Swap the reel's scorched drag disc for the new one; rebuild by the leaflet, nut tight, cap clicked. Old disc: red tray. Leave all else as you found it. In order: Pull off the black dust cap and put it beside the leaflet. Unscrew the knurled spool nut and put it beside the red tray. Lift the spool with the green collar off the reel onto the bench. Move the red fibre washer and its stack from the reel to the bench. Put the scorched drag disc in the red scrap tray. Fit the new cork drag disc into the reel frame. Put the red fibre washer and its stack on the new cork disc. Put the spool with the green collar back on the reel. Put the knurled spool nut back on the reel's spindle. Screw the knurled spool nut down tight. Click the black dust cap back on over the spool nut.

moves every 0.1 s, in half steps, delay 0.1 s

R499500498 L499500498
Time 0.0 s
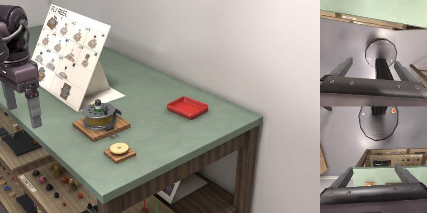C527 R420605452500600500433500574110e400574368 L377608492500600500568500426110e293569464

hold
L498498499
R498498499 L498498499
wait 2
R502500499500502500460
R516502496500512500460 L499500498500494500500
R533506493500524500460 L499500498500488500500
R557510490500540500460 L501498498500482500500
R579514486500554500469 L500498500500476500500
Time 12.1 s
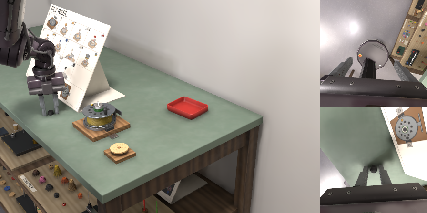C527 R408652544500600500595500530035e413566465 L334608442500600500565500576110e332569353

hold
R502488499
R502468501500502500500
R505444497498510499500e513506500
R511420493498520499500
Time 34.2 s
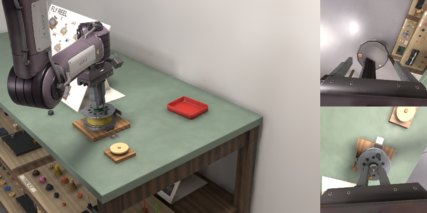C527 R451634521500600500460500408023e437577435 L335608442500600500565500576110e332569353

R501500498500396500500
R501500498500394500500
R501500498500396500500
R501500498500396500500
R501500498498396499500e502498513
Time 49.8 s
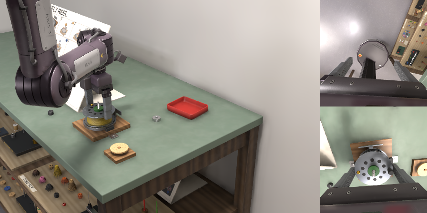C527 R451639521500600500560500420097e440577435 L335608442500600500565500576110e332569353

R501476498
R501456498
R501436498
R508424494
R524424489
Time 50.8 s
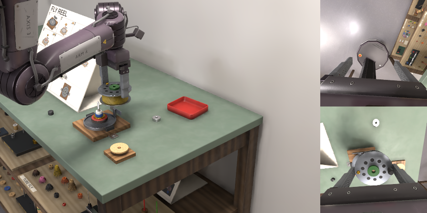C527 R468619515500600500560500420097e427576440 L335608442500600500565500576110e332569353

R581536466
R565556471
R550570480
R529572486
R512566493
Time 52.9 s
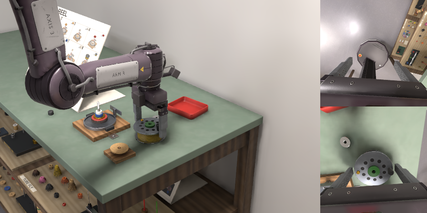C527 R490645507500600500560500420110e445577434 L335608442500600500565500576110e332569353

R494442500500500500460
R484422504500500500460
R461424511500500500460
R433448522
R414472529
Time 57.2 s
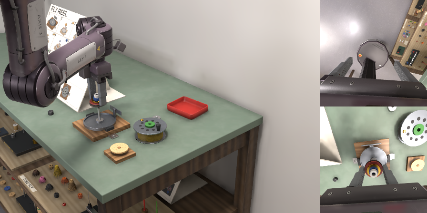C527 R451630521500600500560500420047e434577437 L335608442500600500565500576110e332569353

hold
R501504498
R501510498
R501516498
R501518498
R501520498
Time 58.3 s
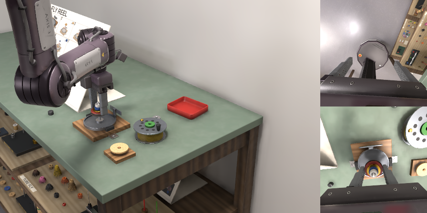C527 R452639521500600500560500420047e440577436 L335608442500600500565500576110e332569353

R501518498
R501490498
R499466498502504501500
R499454498500508500500
R499450496500510500500
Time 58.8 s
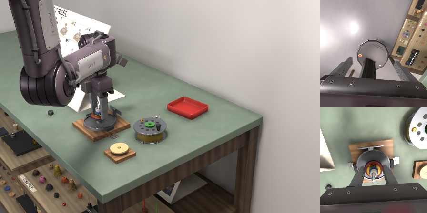C527 R452640521500600500559500419047e441577435 L335608442500600500565500576110e332569353

R499454498500508500500
R501468498
R501482498
R499490498e499500496
hold
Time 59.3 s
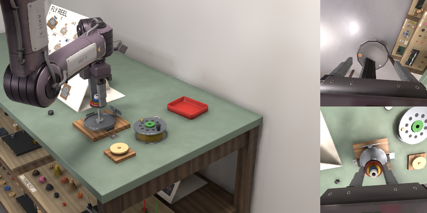C527 R452630521500600500555500416047e434577436 L335608442500600500565500576110e332569353

hold
hold
R500504500500502500500
R500510500
R501516498
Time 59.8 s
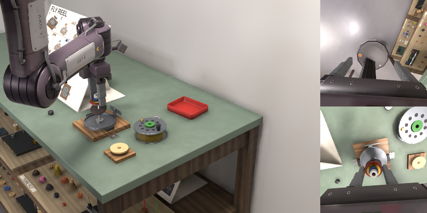C527 R451631521500600500554500416047e435577436 L335608442500600500565500576110e332568353

R501520496
R501520496
R501520498
R499518498
R499518498
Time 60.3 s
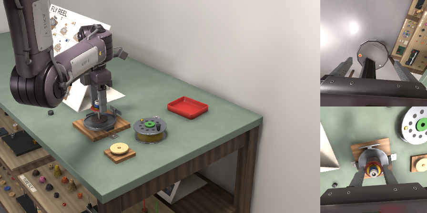C527 R452636521500600500554500416047e438577435 L335608442500600500565500576110e332568353

R501528498
R501536496
R501518498
R499490498
R499466498500504500500
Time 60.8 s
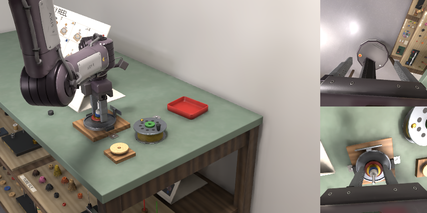C527 R452644521500600500554500416047e443577435 L335608442500600500565500576110e332569353

R499452498500506500500
R499450498500508500500
R499456498500508500500
R501468498500506500500
R501480498
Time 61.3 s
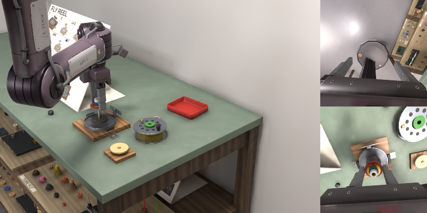C527 R451632521500600500549500413047e435577435 L335608442500600500565500576110e332568353

hold
hold
hold
hold
R502486501
R508476502
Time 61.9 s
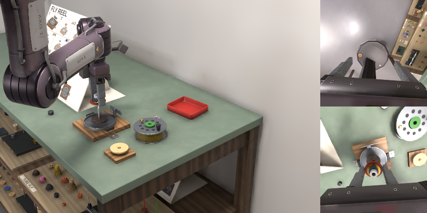C527 R452630521500600500548500412047e434577436 L335608442500600500565500576110e332569353

R525476516
R545480532
R563492546
R572506551
R572524551
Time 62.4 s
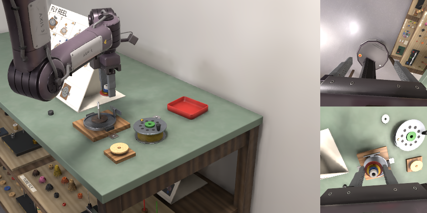C527 R461626528500600500548500413047e436576445 L334608442500600500565500576110e332569353

R566540545
R550560534
R535572523
R518570510
R506560502
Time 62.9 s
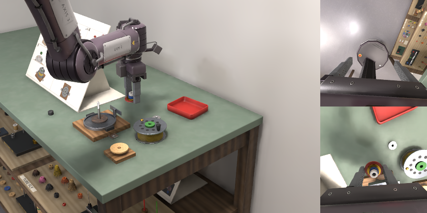C527 R477640540499600499549500413047e452573457 L335608442500600500565500576110e332568353

R499546498
R497530495
R499516498
R499506498
R499500498
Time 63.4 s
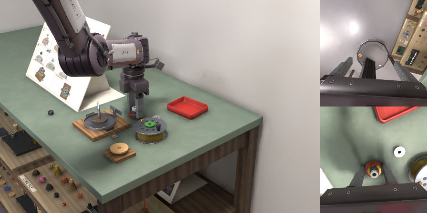C527 R478652540500600500548500412047e457571458 L335608442500600500565500576110e332568353

hold
hold
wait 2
R497500497
hold
hold
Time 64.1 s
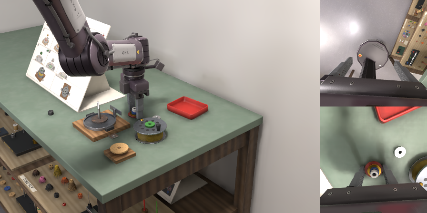C527 R478652540500600500548500412047e457571458 L335608442500600500565500576110e332568353

hold
R497500497500500500515
hold
hold
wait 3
R501486498
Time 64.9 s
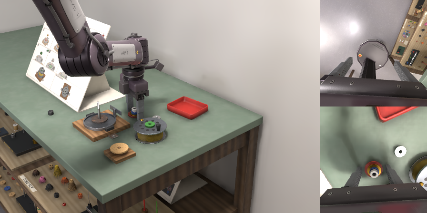C527 R477652540500600500548500412062e457571458 L335608442500600500565500576110e332568353

R501466498
R497438497503498497500
R494412492505494491500
R480408482508490486503
R460416467510488482500
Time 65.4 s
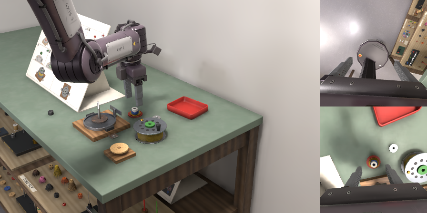C527 R475635539506600504552501415062e452574451 L335608442500600500565500576110e332568353

R441438453510488480500
R429468445511488483500
R422494441511488484500
R418510440511488484500
R435536451510490488500e591470454
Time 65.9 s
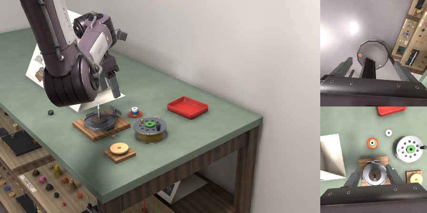C527 R458626526521597516561500420065e455575433 L335608442500600500565500576110e332569353

R466572473e577472494
R492582491501498498500e549482519
R501562498
R501536498
R499518498
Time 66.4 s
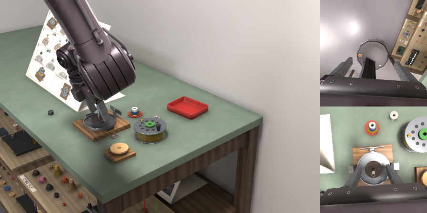C527 R452643521524595519563499423065e472569430 L335608442500600500565500576110e332569353

R499506496
hold
R501500498
R498500499500500500468
hold
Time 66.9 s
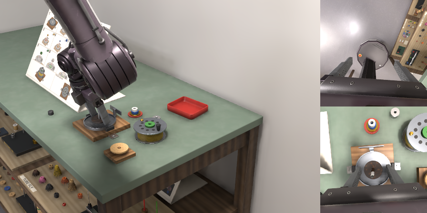C527 R452645521524595519563500423065e473569431 L335608442500600500565500576110e332569353

hold
hold
hold
hold
R501498498
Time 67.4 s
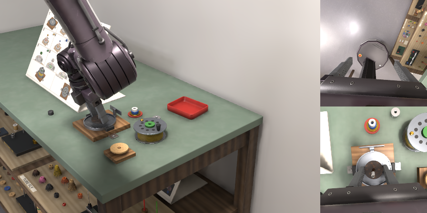C527 R452645521524595519563500423048e473569431 L335608442500600500565500576110e332569353

hold
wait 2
R499486498
R499468498
R501440498
R504420499
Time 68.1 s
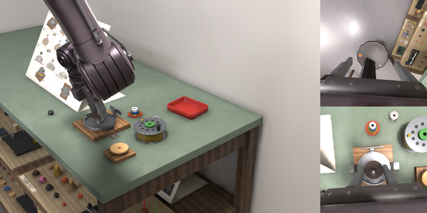C527 R452640521524595519563500423048e472569430 L335608442500600500565500576110e332569353

R527424506
R554442516
R583466529
R593490532
R598498536
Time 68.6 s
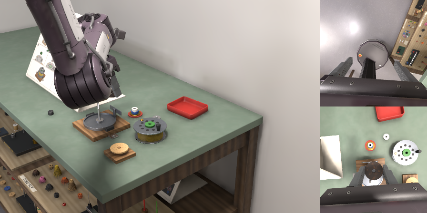C527 R465625526524595519563500423047e461573428 L334608442500600500565500576110e332569353

R596498535
R595496533
R595496533
R595498533e526488545
R595502533
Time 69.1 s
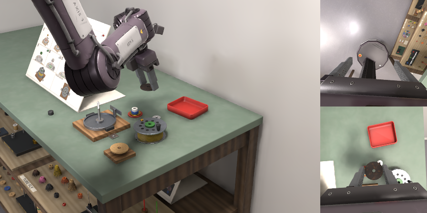C527 R493625537524595519563500423047e464573439 L335608442500600500565500576110e332569353

R593510532
R589522531
R578544525502500501500
R563560521
R536558511
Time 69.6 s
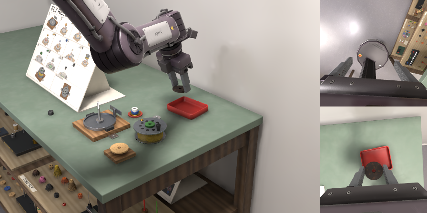C527 R517633546523595519563500423047e475566452 L335608442500600500565500576110e332569353

R516546503
R503526497
hold
hold
hold
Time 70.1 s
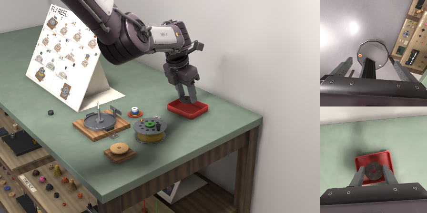C527 R520642547524595520563500423047e479562457 L335608442500600500565500576110e332569353

R499516498
R501532496e492500514
R501534496
R499528498
R499518498
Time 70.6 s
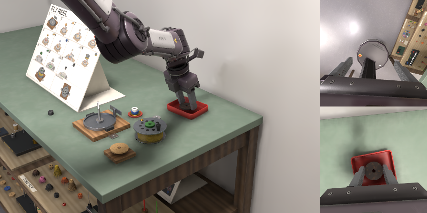C527 R521648547524595519563500423047e477562459 L335608442500600500565500576110e332569353

R499508498
hold
hold
hold
R499500498500500500511
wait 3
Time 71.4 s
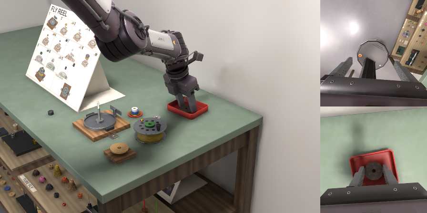C527 R521650547524595520563500423047e477562460 L335608442500600500565500576110e332569353

hold
hold
R499486498
R499464498
R491442487498496501508
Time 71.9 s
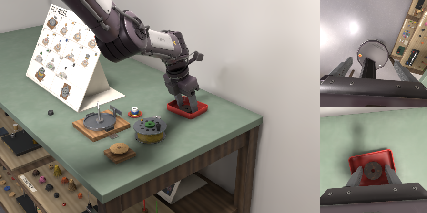C527 R521649547524595520563500423058e477562460 L335608442500600500565500576110e332569353

R478424470496490505500
R461432449496486507500
R445458427494484505500e465534437
R435484416494486505500e452536431
R432496413494486505500e451530433
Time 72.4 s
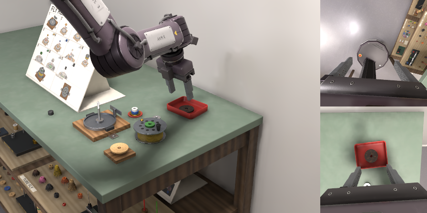C527 R513634537519596519571500429066e474568446 L335608442500600500565500576110e332568353

R432500413494486507500
R432500415494488507500
R432500415493488504500
R430502412493486504500e441510440
R430502412494486505500e437504439
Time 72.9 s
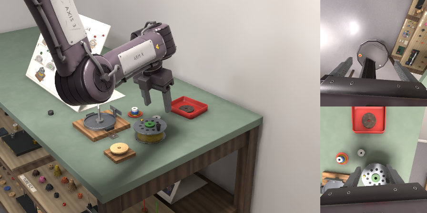C527 R494633513513598516579500439066e460574427 L335608442500600500565500576110e332569353

R430500412494488505500e441498438
R430500414494486505500e450490437
R430504414492486506500e461480430
R441512426493488504500e481472432
R461522449495490503500
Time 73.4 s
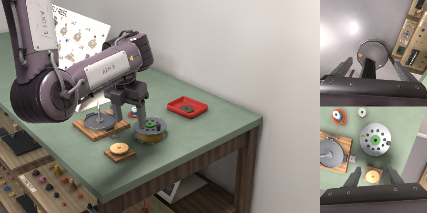C527 R475633490507599512586500449066e446572407 L335608442500600500565500576110e332569353

R478522470497494503500
R491510489
hold
hold
hold
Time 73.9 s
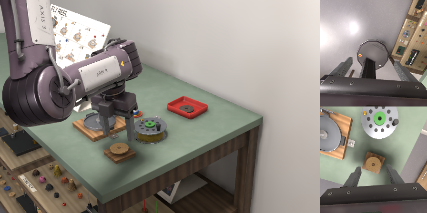C527 R470637482505599509589500454066e448567399 L335608442500600500565500576110e332569353

hold
hold
R502500499
hold
R500498500500498500500
hold
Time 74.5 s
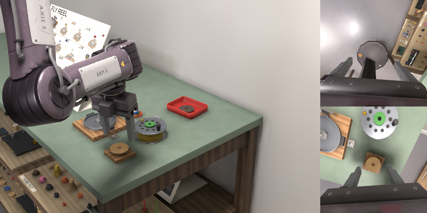C527 R470637482505599509589500454066e449567399 L335608442500600500565500576110e332569353

hold
R498520499
R498540499
R499544498
R501536498
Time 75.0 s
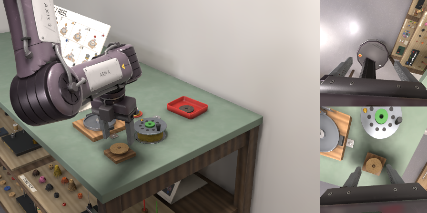C527 R469642483505599509589500454066e453566398 L334608442500600500565500576110e332569353

R501524498e511494497
R499512498e501498498
Re501500498
hold
hold
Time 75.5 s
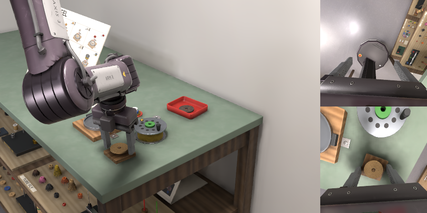C527 R469648483505599509589500454066e457565397 L335608442500600500565500576110e332569353

R501500498500500500466
hold
hold
hold
hold
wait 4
